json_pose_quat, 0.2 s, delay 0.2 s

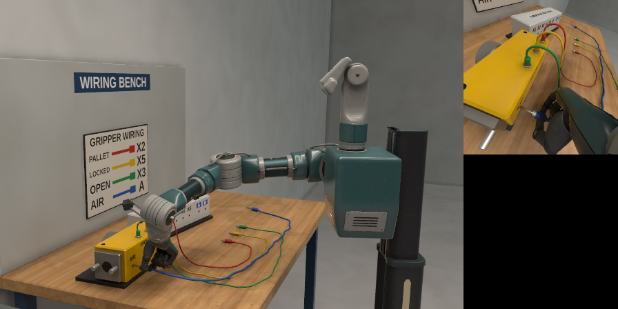R 605 60 41, 36 9 -93, -31 -93 -21, 2, tips 18 35 106, 18 59 108, 7 45 63, -10 42 56, -22 42 51. Base. Camera 321 1263 575, 5 -99 -16, -100 -5 1
{"arm": {"position": [0.605, 0.060, 0.041], "rotation": [0.080, -0.966, 0.174, -0.172], "gripper": 0.002, "thumb": [0.018, 0.035, 0.106], "index": [0.018, 0.059, 0.108], "middle": [0.007, 0.045, 0.063], "ring": [-0.010, 0.042, 0.056], "little": [-0.022, 0.042, 0.051]}, "base": [0.000, 0.000, 0.000]}

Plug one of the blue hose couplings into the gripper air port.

{"arm": {"position": [0.605, 0.059, 0.042], "gripper": 0.000, "thumb": [0.020, 0.060, 0.089], "index": [0.024, 0.034, 0.089], "middle": [0.007, 0.045, 0.062], "ring": [-0.011, 0.043, 0.056]}}
